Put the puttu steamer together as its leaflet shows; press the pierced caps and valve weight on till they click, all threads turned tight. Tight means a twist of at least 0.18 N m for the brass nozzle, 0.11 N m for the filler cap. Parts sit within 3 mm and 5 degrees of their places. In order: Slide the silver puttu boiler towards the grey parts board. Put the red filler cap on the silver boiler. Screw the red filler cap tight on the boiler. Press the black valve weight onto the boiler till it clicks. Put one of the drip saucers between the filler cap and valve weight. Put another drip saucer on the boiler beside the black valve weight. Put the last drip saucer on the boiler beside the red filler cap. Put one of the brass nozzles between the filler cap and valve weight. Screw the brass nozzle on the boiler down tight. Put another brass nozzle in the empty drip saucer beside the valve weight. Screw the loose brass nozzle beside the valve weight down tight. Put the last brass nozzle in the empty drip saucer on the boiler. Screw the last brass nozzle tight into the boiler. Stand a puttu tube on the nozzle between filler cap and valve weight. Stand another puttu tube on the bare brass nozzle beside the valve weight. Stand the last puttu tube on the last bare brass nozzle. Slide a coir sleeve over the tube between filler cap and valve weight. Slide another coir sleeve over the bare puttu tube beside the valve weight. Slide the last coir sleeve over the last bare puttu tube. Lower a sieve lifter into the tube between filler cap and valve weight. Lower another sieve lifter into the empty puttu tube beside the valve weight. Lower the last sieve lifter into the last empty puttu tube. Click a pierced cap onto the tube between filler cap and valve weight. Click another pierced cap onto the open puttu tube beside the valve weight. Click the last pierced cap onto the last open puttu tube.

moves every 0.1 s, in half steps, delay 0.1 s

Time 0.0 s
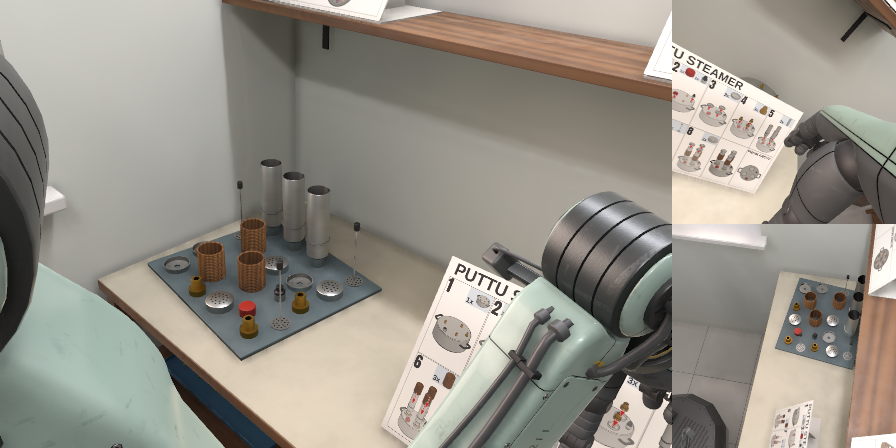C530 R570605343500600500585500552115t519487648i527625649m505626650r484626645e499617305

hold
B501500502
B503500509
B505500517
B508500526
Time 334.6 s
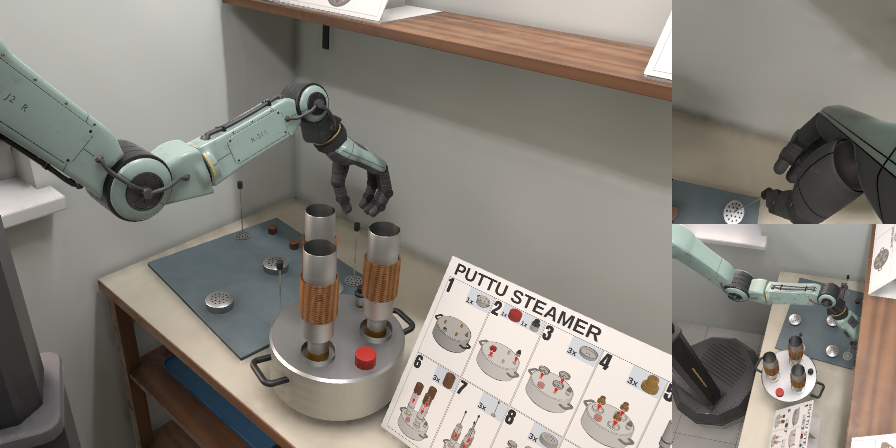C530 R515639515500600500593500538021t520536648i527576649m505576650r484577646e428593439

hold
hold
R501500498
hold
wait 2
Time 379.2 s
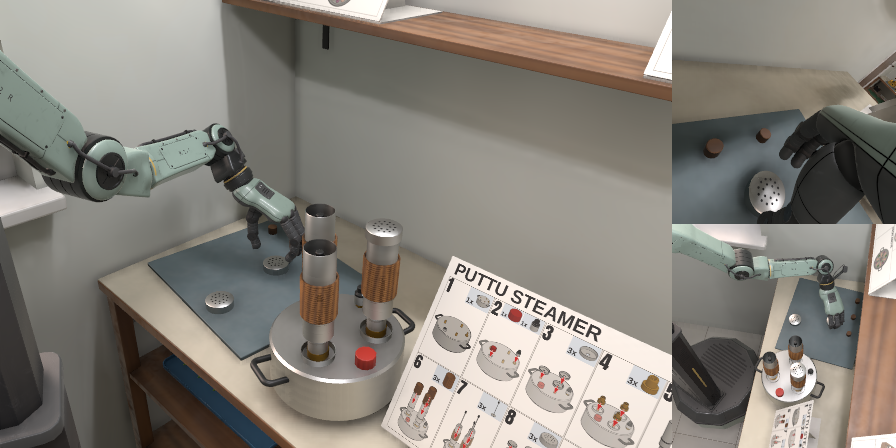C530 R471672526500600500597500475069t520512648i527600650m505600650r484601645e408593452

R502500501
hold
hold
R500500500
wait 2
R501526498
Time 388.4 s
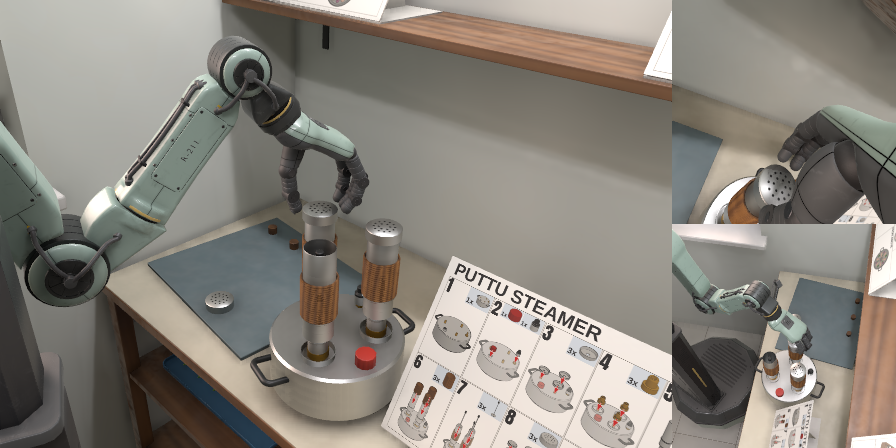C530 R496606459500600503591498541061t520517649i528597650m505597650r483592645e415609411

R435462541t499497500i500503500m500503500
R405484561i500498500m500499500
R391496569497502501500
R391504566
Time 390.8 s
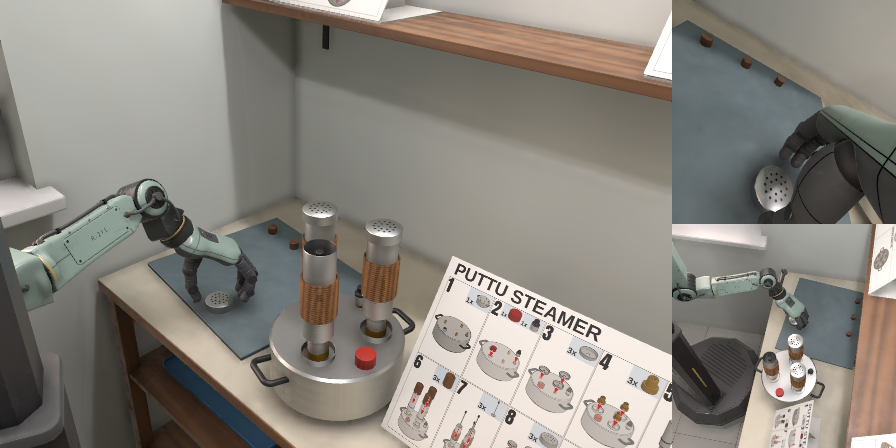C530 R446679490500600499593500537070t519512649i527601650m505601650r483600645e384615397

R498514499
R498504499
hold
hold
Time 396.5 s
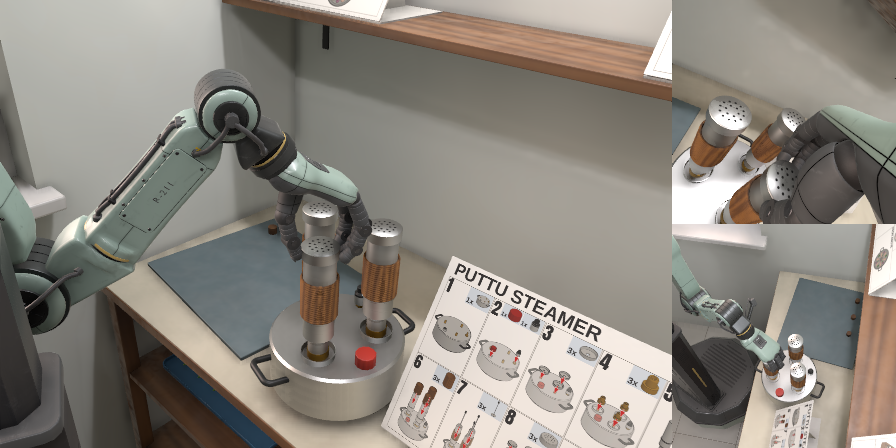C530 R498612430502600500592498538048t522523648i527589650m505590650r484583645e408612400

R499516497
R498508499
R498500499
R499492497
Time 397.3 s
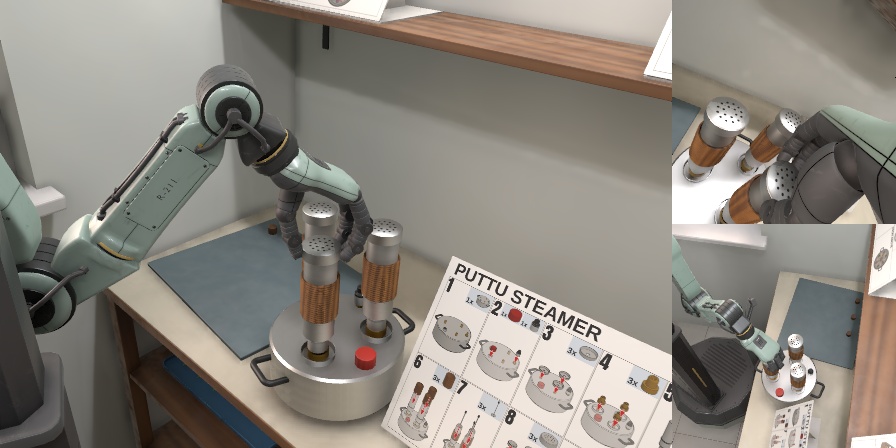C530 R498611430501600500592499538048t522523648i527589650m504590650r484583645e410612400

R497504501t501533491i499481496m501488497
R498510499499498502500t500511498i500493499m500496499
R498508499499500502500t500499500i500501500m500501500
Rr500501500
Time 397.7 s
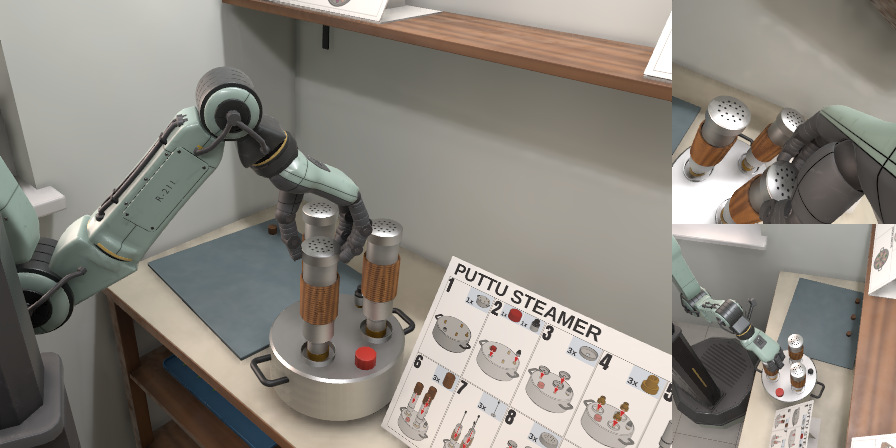C530 R498612430501600500592499539049t522523649i527590650m504590650r484583645e409612400

Ri500501500m500501500r500502500
R502498501499498502500t500500499m500501500
R502486501t500498500i500502500m500503500r500504500
R500470500t499493500i500507500m500506500r500509500
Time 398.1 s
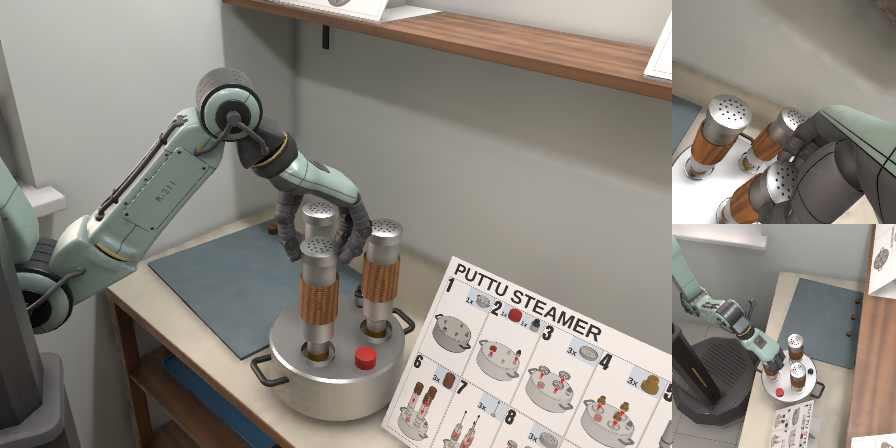C530 R498612430500600499592500539053t522520648i527592650m504592650r484584645e409612400

R494454506501498498500t498490500i500512500m501508500r500514500
R486448520501494498500t498490500i500512500m501509500r500515500
R470462552500488500500t499491500i500510500m501510499r500514500
R454482584500484500500t499492500i500508500m500509499r500511500
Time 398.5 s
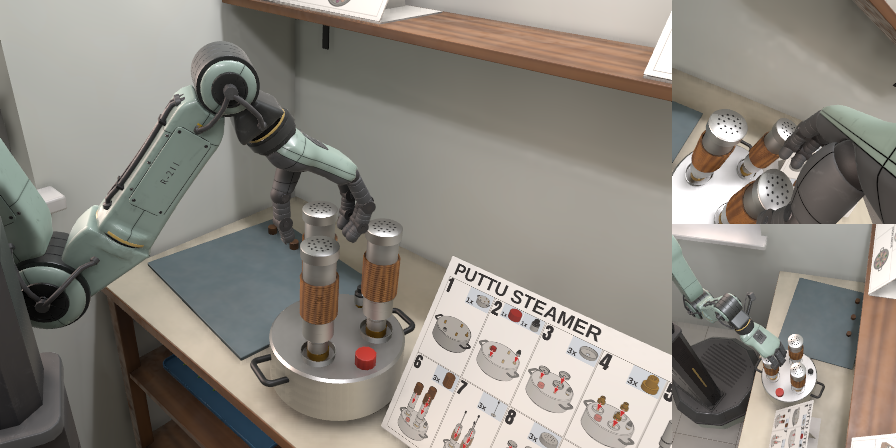C530 R497603432501600500591499541071t520511648i527603650m505601650r484598646e415610402

R445496600501480498500i500504500
R440502604504476498500t500497500i500501500m500501500
R441504602504476498500i500499500
R443504599504478498500
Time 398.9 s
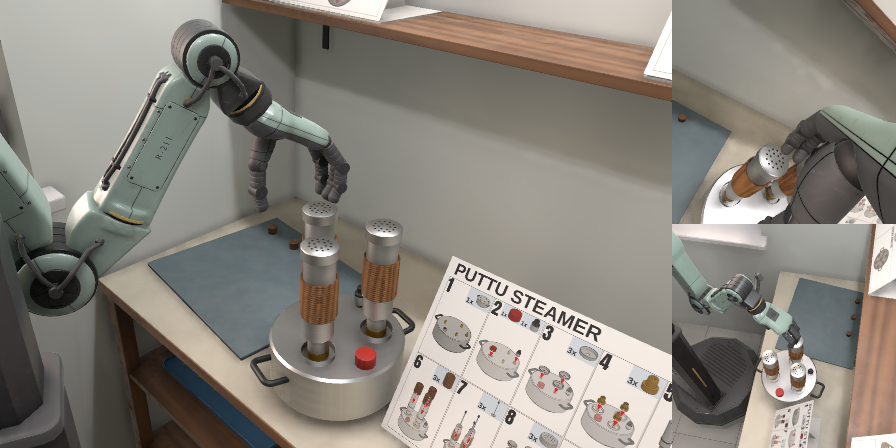C530 R485601453503600500584498554086t519504648i528609650m505609649r484608646e412610408

R449504589504482500500i500499500
R459504571504486500500
R477502540
R493502512502498501500
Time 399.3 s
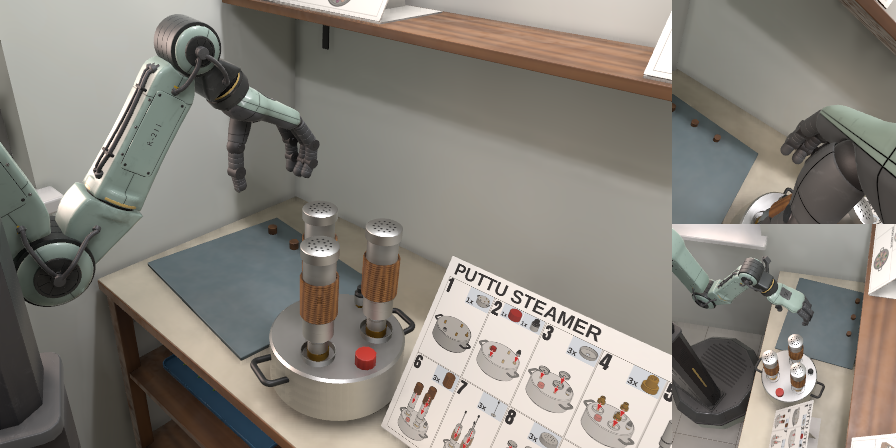C530 R474602472504600502576496565086t520503648i527608650m505608650r484609646e408611413

hold
hold
hold
hold
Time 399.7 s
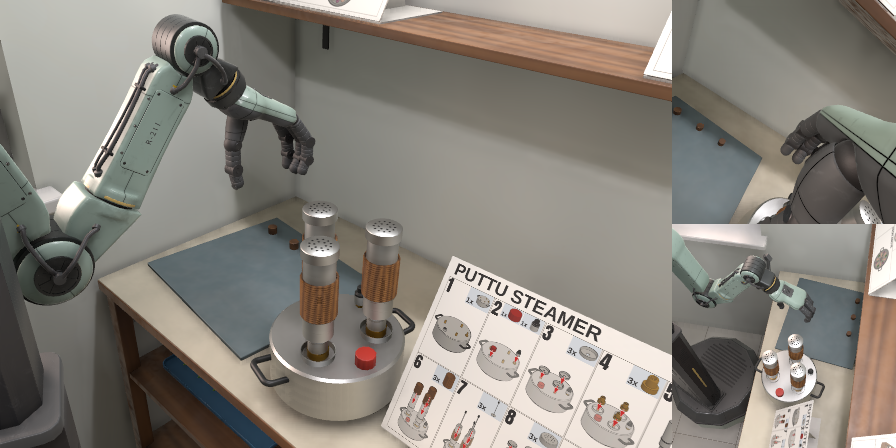C530 R474602473504600503575495566086t520503648i527608650m505608650r484609646e407611413

hold
hold
hold
hold
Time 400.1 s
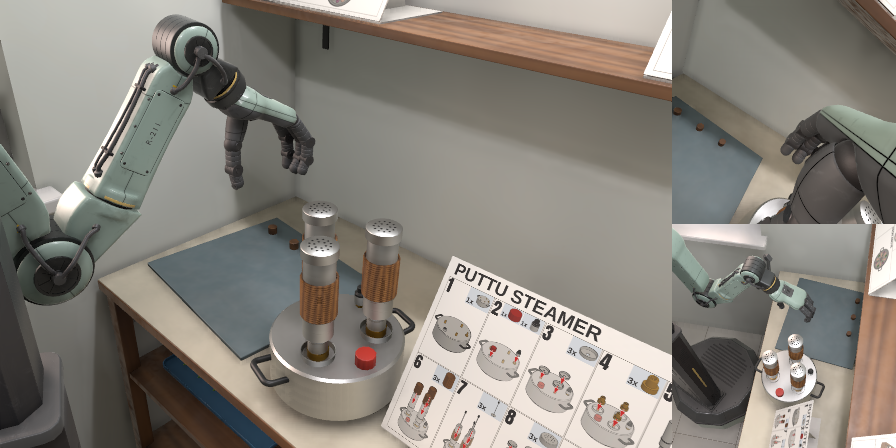C530 R474602473503600503575495566086t520503648i527608650m505608650r484609646e407611413

hold
hold
hold
hold
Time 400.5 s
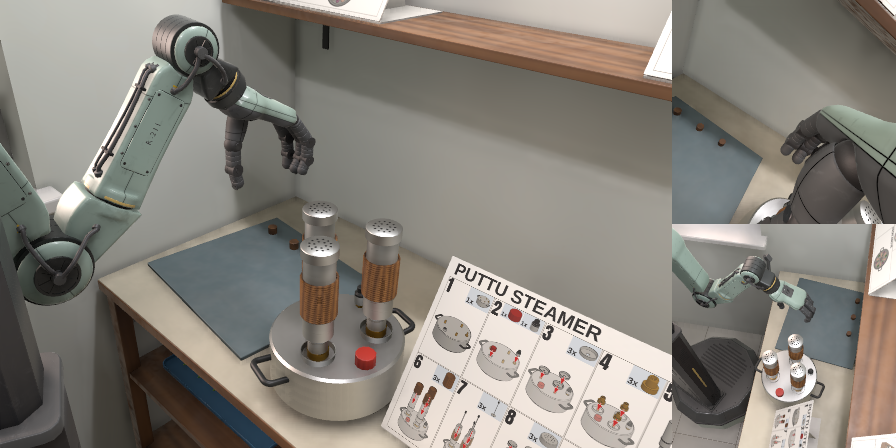C530 R474602473503600503575495566086t520503648i527608650m505608650r484609646e407611413

hold
hold
hold
hold
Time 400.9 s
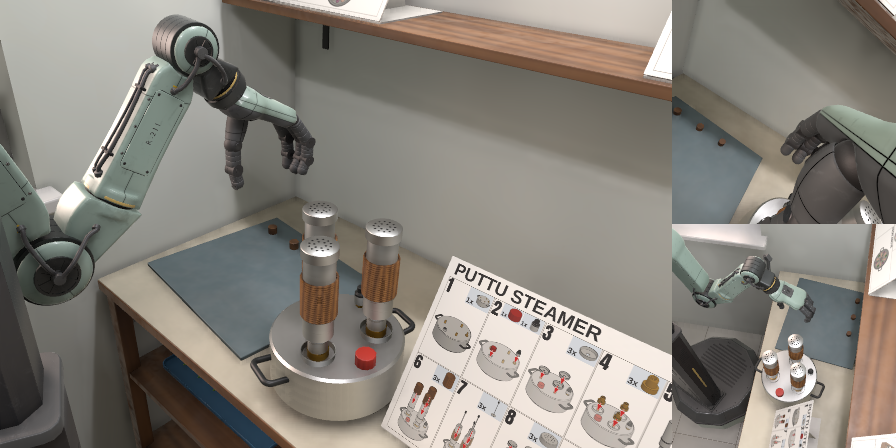C530 R474602473503600503575495566086t520503648i527608650m505608650r484609646e407611413

done
